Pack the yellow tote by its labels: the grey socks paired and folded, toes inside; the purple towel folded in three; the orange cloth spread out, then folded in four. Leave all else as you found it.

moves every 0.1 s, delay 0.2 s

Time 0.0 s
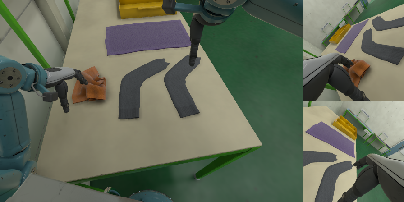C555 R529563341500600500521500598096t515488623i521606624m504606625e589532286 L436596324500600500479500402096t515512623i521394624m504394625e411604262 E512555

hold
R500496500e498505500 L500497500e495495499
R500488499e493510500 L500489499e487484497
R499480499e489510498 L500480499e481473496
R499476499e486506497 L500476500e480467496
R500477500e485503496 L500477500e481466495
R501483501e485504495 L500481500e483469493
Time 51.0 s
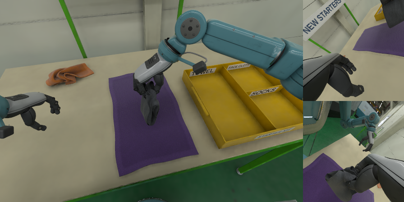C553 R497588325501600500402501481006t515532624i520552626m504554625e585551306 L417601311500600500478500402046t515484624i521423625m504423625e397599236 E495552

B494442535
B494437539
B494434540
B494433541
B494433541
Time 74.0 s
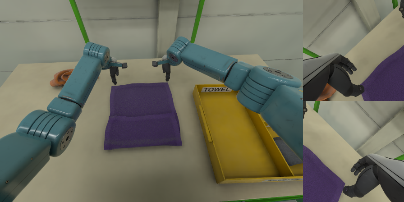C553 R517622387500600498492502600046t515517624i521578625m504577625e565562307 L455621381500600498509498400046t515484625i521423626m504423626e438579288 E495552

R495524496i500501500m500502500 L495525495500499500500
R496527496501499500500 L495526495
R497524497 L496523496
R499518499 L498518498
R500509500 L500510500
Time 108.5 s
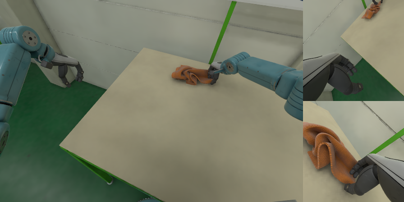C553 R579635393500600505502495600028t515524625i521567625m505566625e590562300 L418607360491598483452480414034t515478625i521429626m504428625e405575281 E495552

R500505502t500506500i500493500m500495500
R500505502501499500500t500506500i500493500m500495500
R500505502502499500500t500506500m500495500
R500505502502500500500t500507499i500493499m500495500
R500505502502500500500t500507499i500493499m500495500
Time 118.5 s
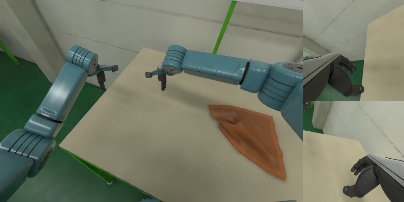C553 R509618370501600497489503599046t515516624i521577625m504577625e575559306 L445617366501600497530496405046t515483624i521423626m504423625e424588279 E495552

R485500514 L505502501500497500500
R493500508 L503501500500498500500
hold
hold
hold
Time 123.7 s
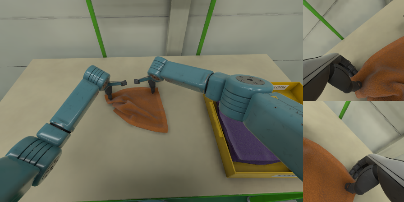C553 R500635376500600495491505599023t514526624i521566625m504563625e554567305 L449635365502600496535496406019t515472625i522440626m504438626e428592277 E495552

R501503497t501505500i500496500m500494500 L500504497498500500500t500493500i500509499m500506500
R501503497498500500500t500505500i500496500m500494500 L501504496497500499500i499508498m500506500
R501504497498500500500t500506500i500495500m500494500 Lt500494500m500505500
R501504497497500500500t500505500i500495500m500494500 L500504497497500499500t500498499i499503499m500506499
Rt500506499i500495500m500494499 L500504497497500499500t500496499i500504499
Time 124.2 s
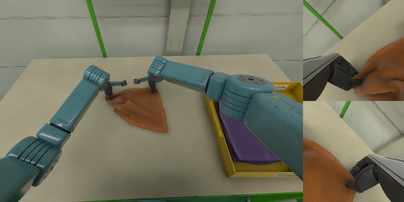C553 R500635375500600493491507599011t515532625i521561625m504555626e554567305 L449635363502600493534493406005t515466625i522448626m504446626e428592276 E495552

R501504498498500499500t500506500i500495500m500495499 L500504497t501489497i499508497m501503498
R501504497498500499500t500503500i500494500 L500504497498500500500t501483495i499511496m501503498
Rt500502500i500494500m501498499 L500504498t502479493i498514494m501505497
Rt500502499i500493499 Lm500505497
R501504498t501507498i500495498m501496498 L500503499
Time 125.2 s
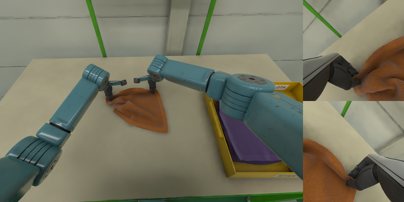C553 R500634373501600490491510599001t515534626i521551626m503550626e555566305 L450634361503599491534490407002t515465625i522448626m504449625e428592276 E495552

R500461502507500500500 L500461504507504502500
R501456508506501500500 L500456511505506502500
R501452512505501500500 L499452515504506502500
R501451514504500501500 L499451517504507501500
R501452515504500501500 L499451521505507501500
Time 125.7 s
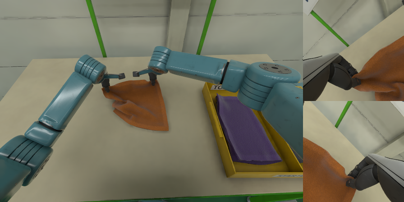C553 R501617374500600503491497600000t515534626i522550625m504549626e564559308 L449617363499600503530503405002t515465625i522448626m504449625e422590277 E495552

R502453517504501500500e498476505 L498453524505507501500e497473520
R502455520505501500500e495476504 L498456527505507501500e496469521
R502457522506500500500e494478503 L497457530505507501500e499468519
R502460523506500500500e492481502 L497459531506507501500e503469518
R503462522506501501500e491482502 L498461529506507500500
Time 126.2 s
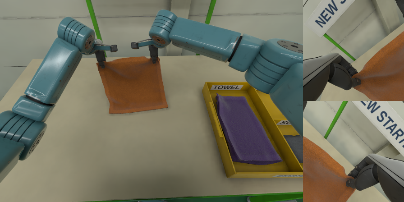C553 R502592382499599511492489599000t515534626i522550625m504549626e564547310 L449592375498599511518511402002t516465625i522448626m504449625e421577287 E495552

R502470517505501501500t502523493 L498470523505505500500
R501479511 L498479516504504501500
R501490506502500500500 L500490508
Rt502524492i498489495 L500496503
hold
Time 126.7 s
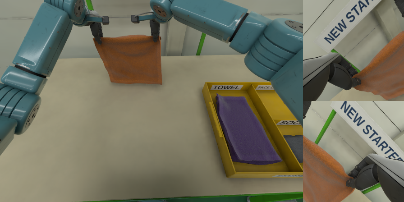C553 R502575392498598519493481598000t515534626i522550625m503549626e560540311 L448575388498598519507519402001t516465625i522448626m504449625e423563295 E495552

hold
hold
R500500500
hold
R499500500 L499501500
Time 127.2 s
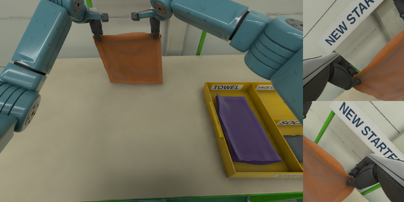C553 R503574393498598520493480598000t515536626i522552626m503549627e560539311 L448574389498598520506520402001t516465625i522448626m504449625e424562295 E495552

hold
R499500500
hold
hold
hold
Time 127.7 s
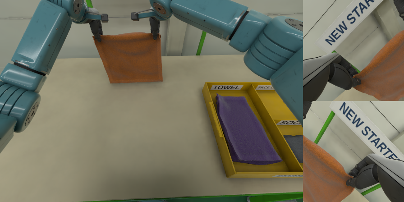C553 R502574393498598520493480598000t515536626i522552626m503549627e560539311 L447574389498598520507520402001t516465625i522448626m504449625e424562295 E495552

hold
hold
R500500499 L500500499
R501502493499500500500 L500502493499500499500
R502504485498500500500 L501505485498500499500
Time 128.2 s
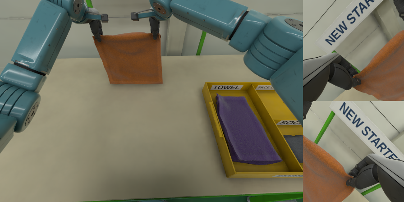C553 R502574393498598520493480598000t515536626i522552626m503549627e560539311 L447574389498598520507520402001t516465625i522448626m504449625e424562295 E495552

R503508474496500499500 L502508473497500499500
R503512464495500499500 L503512464496500500500
R503517458494500499500e524507497 L503516458495499500500
R504520456494500500500e523508497 L503520456494499499500
R504523456494500500500e521510496 L503524456494500499500
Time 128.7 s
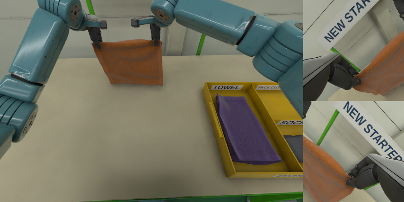C553 R503577383499599516493484598000t515536626i522552626m503549627e567541310 L448577379499599517507517402001t516465625i522448626m504449625e420569291 E495552

R504527456495500499500 L503527456494500500500
R503530457495500499500 L503530457495500500500
R503532459495500499500 L503533459495500499500
R503534461495500500500 L503534461495500499500
R503535462496500500500e509517494 L503535462496500500500
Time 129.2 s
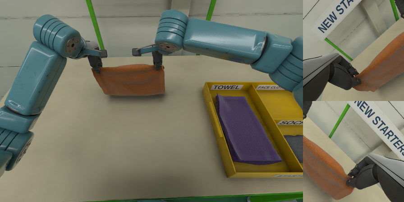C553 R505589360500600508493492599000t515536626i522552626m503549626e577547308 L450589356500600508508508401002t516465625i522448626m504449625e413583280 E495552

R503536462497500500500e507517494 L503536462496500500500
R503536463497500499500 L503536463
R502536466 L503535466497500500500
R502534469498500500500 L502535469
R502534473 L502534473e490510470
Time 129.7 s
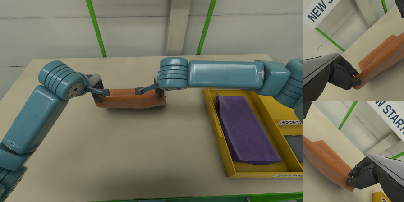C553 R506608339500600501493499600000t515535626i522552626m503549626e582557305 L451608335500600502508502400002t516465625i522448626m504449625e408595264 E495552

R502533477 L502533477
R501531483 L502531483
R501528488e499513494 L501528488499501500500
R501521491e499508496 L500522491
R501514493t502522492i498488495 L500515493500500500500i498514495
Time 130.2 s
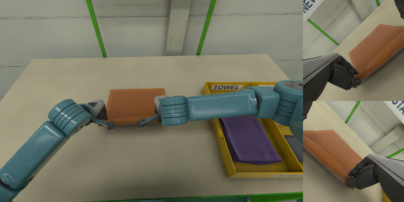C553 R507625326500600500493500600000t515535626i522552626m503549626e583568301 L453625322500600500508500400002t516465625i522448626m504449625e405601249 E495552

R501507494t501513495i498496498m501501498 L501507494t500490497i499505498m500497500
R501503495t500495498i499513500m500513500 L500502495t499506499i500488501m500484501
R500500495t500482499i500521500m500524501 L500500495t499517500i500477500m500478501
R500500494t500479499i500524499m500525499 L500500495t500520500i500477500m501482500
R500499493i500518499 L501499493i500482498m501486500
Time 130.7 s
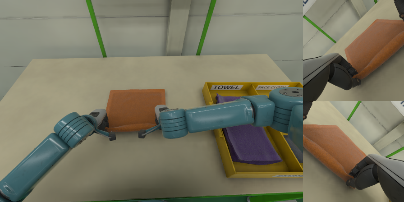C553 R508632322500600500493500600003t515536625i521554626m504553626e582571299 L453632318500600500507500400005t515465625i521446626m504445625e404602243 E495552

R501499491t500493500i499508500 L501499490t500507500i500492499
R501497486i500502500m500502500 L501497486t500501500
R501493483 L501493484
R501486489 L501486489i500501500
R500481501e500490506 L500481500i500501500
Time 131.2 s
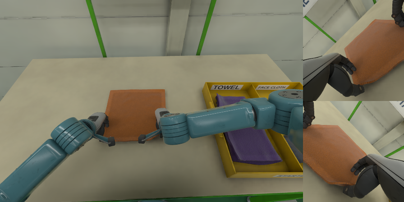C553 R508631317500600500493500600047t515516624i521578626m504578625e583572298 L453632314500600500507500400047t515484625i521422625m505423626e403602240 E495552

R499483520e500485508 L498482519
R498487536e499484508 L497488536
R497492549499500500500e497486507 L496493549
R496496554e493488507 L496496555499500500500
R496498557e490490507 L496497557
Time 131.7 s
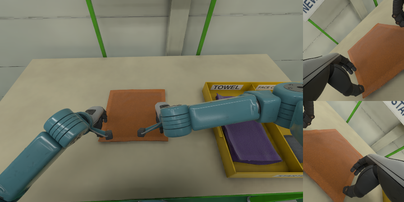C553 R508623322500600500493500600046t515516625i521577625m504577625e583568301 L453624318500600500507500400046t515484625i521423625m505423626e404601247 E495552

R496498557500500500500e486491508 L496498557
R496499557e482492508 L495498557
R496498557500500500500e478493508 L495498557
R496498556e474494507 L495498556500500500500
R497499553e471495506 L496499553
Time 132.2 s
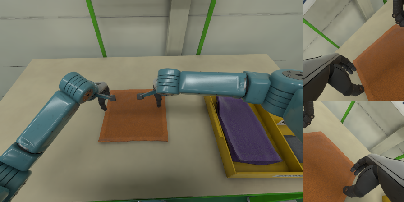C553 R506622351501600498493502600046t515516625i521577625m504577625e577562305 L450622347500600498507498400046t515484625i521423625m505423626e412595266 E495552

R497499542e474495505 L496499542
R498499529500500500500 L497499529
R499500514 L499500515
hold
hold
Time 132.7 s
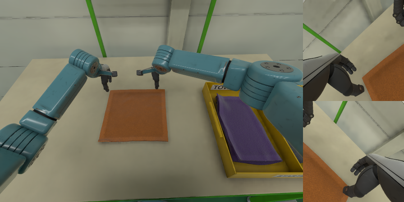C553 R504621375501600497493503600046t515516625i521577625m504577625e563559308 L448622371500600497507497400046t515484625i521423625m505423626e421584282 E495552

R500500500
L499500500
hold
R500501500t500498500i500502500m500502500 L501501500t500502500i500498500m500498500
R503508498 L504508500500501500500
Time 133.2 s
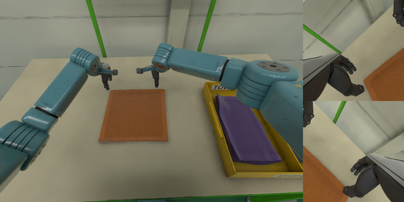C553 R504621376501600497493503600046t515516625i521577625m504577625e563559308 L448622372500600498507498400046t515484625i521423625m505423626e422584282 E495552

R508516495500502501500 L508516499500502500500
R512524493501503501500 L511523499500503500500
R513527493501503500500 L513526499500504500500
R508524495500502500500 L509523499
R503518498500501500500 L504518499
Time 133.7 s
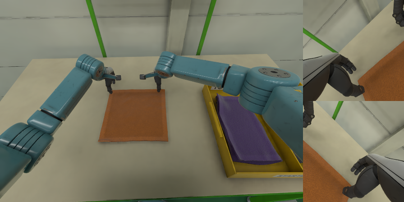C553 R508629374500600498496502600050t515514625i521579625m504579625e565562307 L452629372500600498504498400049t515485625i521421625m505421626e424585282 E495552

R501511499 L500511500
R501505500 L500506500
hold
R500503500
hold
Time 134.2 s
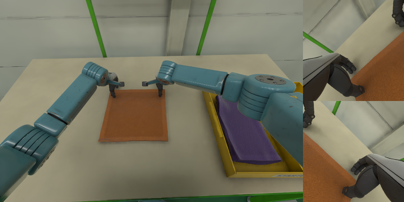C553 R509635374500600498497502600050t515514624i521579625m504579625e565567305 L454635372500600498502498400049t515485625i521421625m505421626e426587281 E495552

hold
Rt500505500i500495500m500495500 Lt500494500i500505500m500505500
R501504499499501500500 L499503499499500500500
R501504498i500495500m500495500 Li500505500m500505500
R501504498t500505500i500495500m500495500 L499503498499500500500t501495500i500505500m500505500
R501504497t500505500i500495500m500495500 L499503497t501494500i500505500m500505500
R501504497499500499500i500494500m500495500 L499503497i500505500m500505500
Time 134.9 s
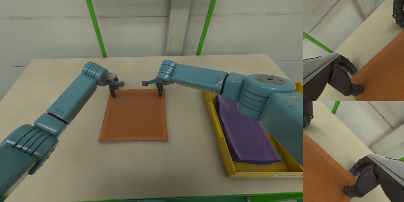C553 R509635373499600497498503600043t515516625i521575626m504575625e565567305 L454635372500600497502497400042t514483625i521425626m505426626e426587282 E495552

R501504497t500505500i500494500m500495500 L499503497499500500500t501494500i500506500m500505500
R501504497t500505500i500494500m500495500 L499503497t500494500i500506500m499505500
R501504497t500505500i500494500m500495500 L499503497t500494500i500506500m499506500
R501504497499500500500t500505500i500494500m500495500 L499503497t500494500i500506500m500506500
R501504497t500505500i500494500m500495500 L499504498499500500500t500493500i500506500m500506500
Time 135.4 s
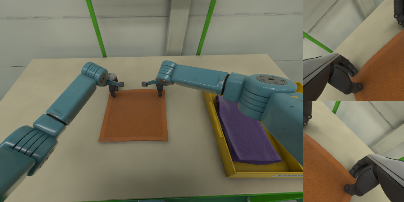C553 R509635372500600496498504600031t515521625i522568626m504567625e566567305 L454635370500600496502496400029t515477625i521433626m504433626e426587281 E495552

R501504497t500505500i500494500m500495500 L499504498t500493500i500506500m500506500
R501504497499500499500t500506500i500494500m500494500 L499504497498500501500t500492499i500506499m500506499
R501504497498500499500t500506500i500493500m500494500 L499504497t501492499i500507499m500506499
R501504497t500506500i500493500m500494500 L500504497499500500500t500492499i500506500m500506500
R501504497t500506499i500493499m500494499 L499503497499500500500t500498499
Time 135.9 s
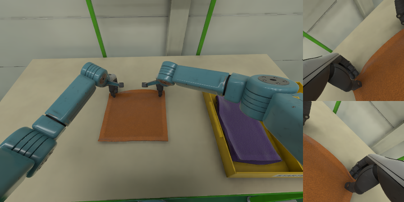C553 R509635370500600495498505600017t516528625i522560626m504560626e567567305 L454635369500600494502494400013t515470625i521441626m504442626e425588281 E495552

R501504497498500500500t500507500i499492499m500494500 L499503497498500500500i500506500m500505500
R501504497497500500500i499492498m500494499 L500504497497500500500i500507499m500507499
R501504497497500499500t499501500m500494500 L500504497497500500500i500507498m500507499
R500505496497500499500t500505498m500497498 L500503497497500500500t500496499i500504499m500502499
Rt500512497i499490497m501496498 L499503497t500489498i499506498m501503498
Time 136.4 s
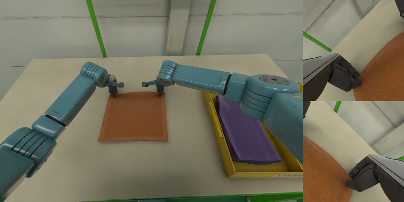C553 R509635369499600492498508600005t516533625i521554627m504552626e567566305 L454635367500600492502492400005t516468624i521448626m504447626e425588280 E495552

Rt501518495i499487495m501495497 L499503498498499500500t501483495i498509496m501504497
R501504498t501520494i498486494m501494497 Lt501481494i498511495
L500503499499500500500i499512495m500506497
R501503498m500494497 L499501499
R501501497 L499499497501500500500
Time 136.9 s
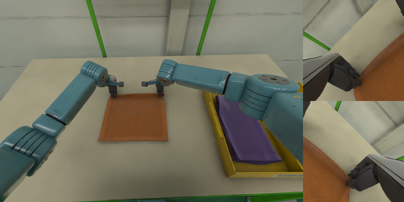C553 R509635368500600490498510600001t516534625i522551626m504550625e567566305 L454635367500599489502489401002t516467624i520450625m504449625e425587281 E495552

R501494494503500500500i501485494e509495501 L500492494503500500500
R501485489505500500500 L500484490505500500500t500481494m501506497
R500477485506500500500 L499477485507500500500
R499473481506500500500 L499473481507500500500
R499470477 L499470477e482504488
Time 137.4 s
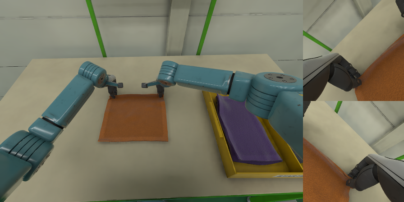C553 R510632365500600494498506600000t516535625i523552626m504549625e571565305 L454632364500600493502493400002t517467625i523451625m504450625e422589278 E495552

R499470476502500500500 L499470476502500500500e484500491
R500476479 L500476479e488500494
R500483485 L500484485
R499492492 L500492492
R499497498
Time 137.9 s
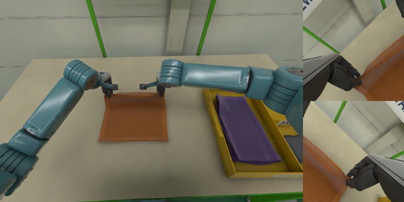C553 R509618355500600501498499600000t516535625i524551626m504549625e579560305 L453617353500600501502501400002t517467625i523451625m504449625e414592271 E495552

hold
hold
hold
hold
R500498492 L500497493
R500496483500499500500 L500495484
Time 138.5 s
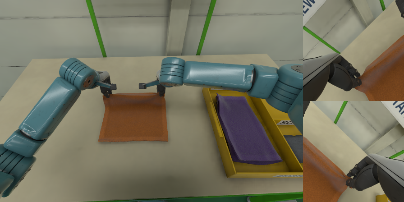C553 R509615352500600500498500600000t516535625i524551626m504549625e580559305 L453615351500600500502500400002t517467625i523451625m504449625e413592271 E495552

R500495471 L499495471
R499497462e506500498 L499497462499500501500
R499504458 L499504458
R499512460 L499512459
R499521464499500499500 L499520463
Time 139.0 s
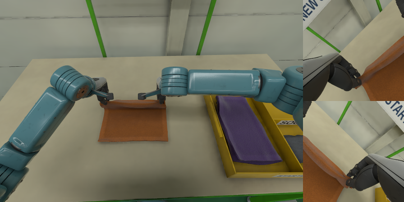C553 R509614339500600500497499600000t516535625i524551626m504549625e582560304 L453613338500600500502500400002t517467625i523451625m504449625e410594265 E495552

R499525469 L500525469
R499526475 L500527476
R500526481e498513494 L500526482
R500523487 L500523487
R500519491 L499519490
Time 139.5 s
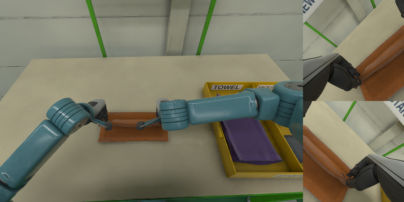C553 R509625323500600500497500600000t516535625i524551626m504549625e582568301 L453625322499600500502500400002t517467625i523451625m504449625e404600250 E495552

R499513492 L499513492
R499507493i496487495 L500507493
R500503494t500510497i497495498m501503500 L500502494t499490497i497503498m500499499
R500501495t499494499i498511500m500513500 L500501494t498505499i499487501m500484500
R500500495t499483499i499525500m500523500 L500501495t498516500i500474501m500478501
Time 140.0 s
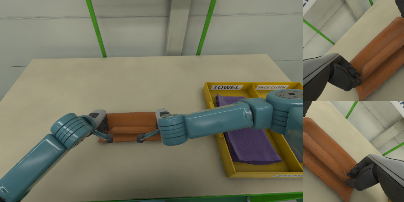C553 R508632318500600500497500600000t516535625i524551626m504549625e581573299 L453632317499600500502500400002t517467625i523451625m504449625e403602243 E495552

R500500493t500481499i499525499m500521500 L500500494t499519500i499476500m500481500
R500499490t500484500i498521498m500516500 L500499490t500515500i498478498m500484500
R500497486t500493500i499508499m500510500 L500496486t500506500i498486497m500492499
R499489485 L499488485i499495499
R499481487500498500500e499494504 L498480487i500501501m500499500
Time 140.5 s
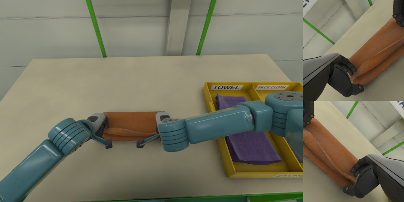C553 R508632314500600500498500600044t515517624i521577625m504573625e581574298 L453632313500600500502500400044t515483624i521423625m504425625e402602240 E495552

R500477494500495500500t500501500i500499500e503487506 L494476493i501504501e491493505
R501479500500491500500t500498500i500502500m500502500e509484506 L488475499e487490508
R500486504500486501500t500495500i500505500m500506500 L481481503500501500500e484488504
R500495506500482501500 L477489505500502500500
R501500507501481500500i500504500 L475492505500502500500
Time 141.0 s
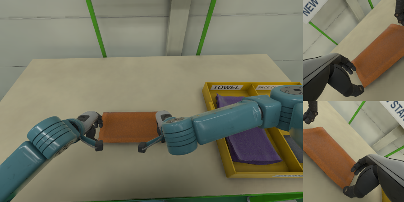C553 R508622310500600500488500599048t515515624i521579625m504578625e583570300 L449621309500600500502500400047t515484624i521422625m504423625e398599240 E495552

R501501506501480500500 L475493505500502500500
R501500506500480501500 L475493505500502500500
R501500506500480501500 L474494504499502500500
R501500507500481501500e515485497 L474493504500502500500
R501501507500481501500e513484498 L475493505500502500500
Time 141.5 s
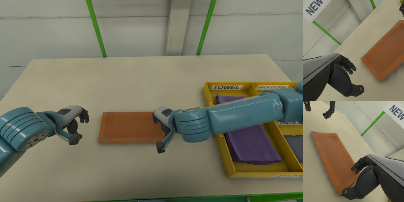C553 R509622314499600501454499589057t515511624i521583625m504583625e592563298 L436617311500600500498500400047t515484624i521422625m504423625e388592237 E495552

R501500507500480501500 L475493505500502500500
R501500507501480501500 L474493505
R501500506501481501500 L474493505500502500500
R501501506500481501500 L475493505
R501501507500480500500 L475493505500502500500
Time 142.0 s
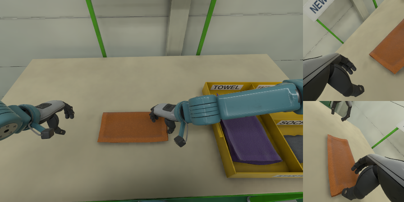C553 R509622317497600501426497567058t515511624i521583625m504583625e599556297 L423613314500600500495500400047t515484624i521422625m504423625e379583233 E495552

R501501507500480500500 L475493505
R500500506500480500500e492475509 L474493504500502500500
R500500506500480501500e489471510 L474494504500502500500
R501500506500480501500e486472510 L474493505500502500500
R502501507501481500500e489483507 L475493505
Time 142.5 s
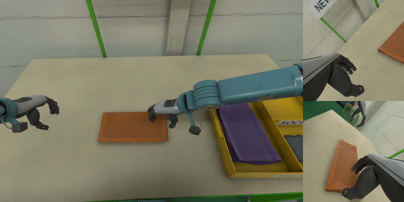C553 R509623320497600500407497537058t515511624i521583625m504583625e599546299 L409609316500600499491499400047t515484624i521422625m504423625e373574230 E495552

R501501507501481500500 L475493504500502500500
R500500506500482501500 L477494504
R500500504500485501500 L481495503
R501500502500489501500 L487497502500501501500
R500500501500494500500 L494498502
